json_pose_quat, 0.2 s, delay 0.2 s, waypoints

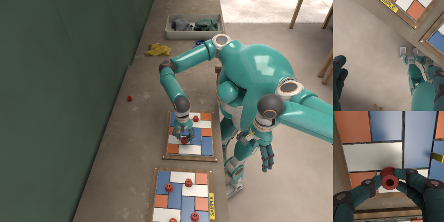R 428 35 76, -2 3 -100, -84 54 4, 16, tips 0 -17 145, 12 15 146, -12 18 147. L 322 346 284, 0 0 -100, 0 -100 0, 126, tips 0 75 145, 12 -74 147, -12 -74 147. Base. Camera 782 627 995, -29 -63 -72, -89 46 -5
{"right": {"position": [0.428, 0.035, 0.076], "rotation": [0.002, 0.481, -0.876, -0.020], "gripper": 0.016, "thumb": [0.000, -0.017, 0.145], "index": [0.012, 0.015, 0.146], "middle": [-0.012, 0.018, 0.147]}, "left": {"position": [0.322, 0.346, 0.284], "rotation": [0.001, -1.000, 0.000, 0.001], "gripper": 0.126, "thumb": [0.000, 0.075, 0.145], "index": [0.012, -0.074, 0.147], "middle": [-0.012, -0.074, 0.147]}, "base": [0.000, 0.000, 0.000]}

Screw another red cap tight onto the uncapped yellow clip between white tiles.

{"right": {"position": [0.428, 0.035, 0.065], "rotation": [0.000, 0.481, -0.877, -0.017], "gripper": 0.001, "thumb": [0.000, -0.001, 0.138], "index": [0.012, 0.005, 0.142], "middle": [-0.012, 0.004, 0.142]}, "left": {"position": [0.322, 0.346, 0.285]}}
